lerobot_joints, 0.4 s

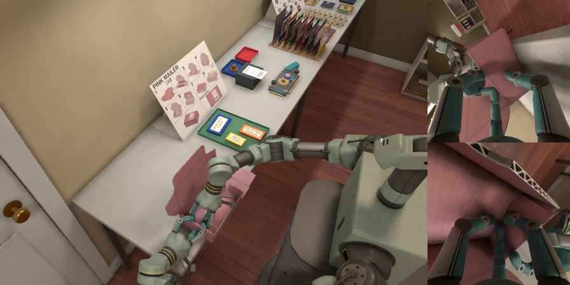R joints 58 12 -60 89 -142 93 136, 527 81 24, 10 52 -85, 15 84 52, 17, tips 0 -15 146, 13 10 147, -14 10 148. L joints 50 33 -45 67 -90 99 66, 535 115 56, -15 -92 -37, 7 36 -93, 40, tips 0 22 146, 23 -22 148, -22 -22 147. Torso joints 266. Base. Camera 270 568 1105, 26 -61 -75, -92 -39 0
{"right_j1.pos": 58.4, "right_j2.pos": 12.2, "right_j3.pos": -60.0, "right_j4.pos": 88.9, "right_j5.pos": -142.3, "right_j6.pos": 93.4, "right_j7.pos": 135.6, "right_grip.pos": 12, "right_thumb_x.pos": 0.0, "right_thumb_y.pos": -15.2, "right_thumb_z.pos": 146.3, "right_index_x.pos": 13.4, "right_index_y.pos": 10.2, "right_index_z.pos": 147.3, "right_middle_x.pos": -14.1, "right_middle_y.pos": 10.4, "right_middle_z.pos": 147.5, "left_j1.pos": 50.4, "left_j2.pos": 33.4, "left_j3.pos": -45.1, "left_j4.pos": 67.0, "left_j5.pos": -90.0, "left_j6.pos": 98.8, "left_j7.pos": 66.1, "left_grip.pos": 28, "left_thumb_x.pos": 0.0, "left_thumb_y.pos": 21.8, "left_thumb_z.pos": 145.7, "left_index_x.pos": 23.1, "left_index_y.pos": -22.2, "left_index_z.pos": 147.6, "left_middle_x.pos": -21.8, "left_middle_y.pos": -21.7, "left_middle_z.pos": 146.8, "t1.pos": 265.6, "forward.pos": 0.0, "left.pos": 0.0, "turn_left.pos": 0.0}

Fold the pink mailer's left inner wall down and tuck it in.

{"right_j1.pos": 58.6, "right_j2.pos": 12.0, "right_j3.pos": -59.9, "right_j4.pos": 88.6, "right_j5.pos": -142.1, "right_j6.pos": 93.3, "right_j7.pos": 135.5, "right_grip.pos": 15, "right_thumb_x.pos": 0.0, "right_thumb_y.pos": -15.1, "right_thumb_z.pos": 146.1, "right_index_x.pos": 15.8, "right_index_y.pos": 13.8, "right_index_z.pos": 148.2, "right_middle_x.pos": -15.1, "right_middle_y.pos": 11.8, "right_middle_z.pos": 147.4, "left_j1.pos": 49.9, "left_j2.pos": 33.0, "left_j3.pos": -45.7, "left_j4.pos": 66.5, "left_j5.pos": -90.7, "left_j6.pos": 98.4, "left_j7.pos": 65.9, "left_grip.pos": 18, "left_thumb_x.pos": 0.0, "left_thumb_y.pos": 28.4, "left_thumb_z.pos": 148.0, "left_index_x.pos": 19.3, "left_index_y.pos": -3.0, "left_index_z.pos": 144.2, "left_middle_x.pos": -19.8, "left_middle_y.pos": -1.4, "left_middle_z.pos": 144.4, "t1.pos": 265.2, "forward.pos": 0.0, "left.pos": 0.0, "turn_left.pos": 0.0}
